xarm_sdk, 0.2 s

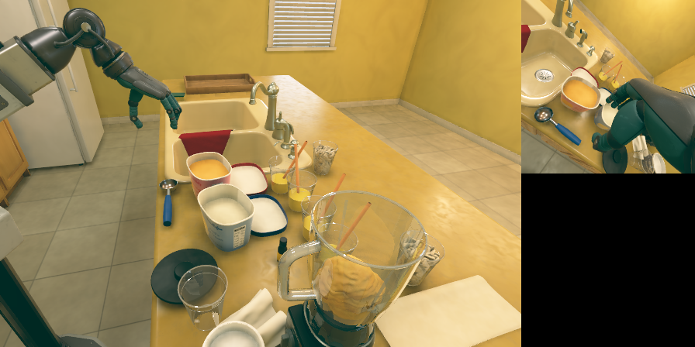R 277 516 1202, -3 -4 -100, 66 75 -5, 63, tips 15 9 122, 21 88 123, 4 86 123, -12 88 120, -28 89 104. Camera 818 62 1480, -40 74 -54, 87 49 3
arm.set_servo_cartesian([277.0, 516.2, 1201.5, -177.0, 0.2, 138.5])
arm.set_gripper_position(578)
arm.move_thumb(15.4, 8.8, 122.1)
arm.move_index(21.1, 87.9, 122.8)
arm.move_middle(4.2, 86.3, 122.9)
arm.move_ring(-12.2, 88.2, 119.6)
arm.move_little(-28.0, 88.8, 104.2)

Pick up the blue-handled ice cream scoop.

arm.set_servo_cartesian([277.2, 516.2, 1201.7, -177.0, 0.1, 138.5])
arm.set_gripper_position(561)
arm.move_index(21.1, 86.2, 123.0)
arm.move_middle(4.1, 86.2, 122.9)
arm.move_ring(-12.3, 87.9, 119.6)
arm.move_little(-27.8, 89.2, 104.4)
